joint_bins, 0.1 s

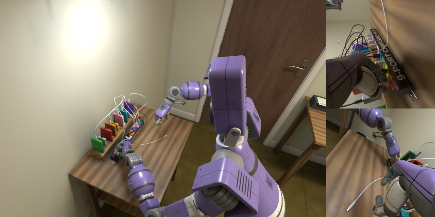R joints 80 73 -60 102 108 -58 -53, 463 -270 120, 1 3 -100, 35 94 3, 16, tips 17 25 107, 17 69 108, 7 44 74, -10 40 66. L joints 61 20 -47 91 24 -38 -56, 628 1 63, 83 9 -55, -9 100 2, 4, tips 15 -35 125, 25 -54 125, 6 -55 125, -10 -43 55. Torso joints 401. Base. Camera 179 590 1049, 24 -71 -66, -92 -38 8

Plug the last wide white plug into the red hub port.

128 128 128 128 128 128 128 43 128 128 128 128 128 128 128 128 128 128 128 128 140 128 125 120 152 115 123 0 128 128 128 128 128 128 128 128 128 128 128 128 128 128 128 128
